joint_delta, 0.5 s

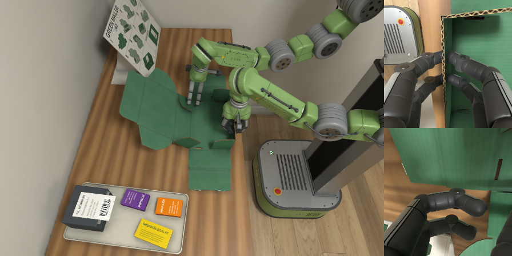R joints -14 24 40 47 107 139 49, 628 -141 52, 12 -31 -94, 9 95 -30, 63, tips 18 25 94, 18 103 128, -18 108 124, -18 22 98. L joints -14 -16 83 49 112 157 -57, 482 96 62, 0 0 -100, 100 -5 0, 0, tips 19 4 145, 18 -8 146, -18 -7 145, -18 6 145. Torso joints 618. Base. Camera 625 634 867, 1 -55 -83, -100 -2 0

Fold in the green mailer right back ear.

R581410603543501560379501t500500500i500502498m500500500r500500500 L500502500498500500498500t500479488i500535476m500529482r500471483 B500500500
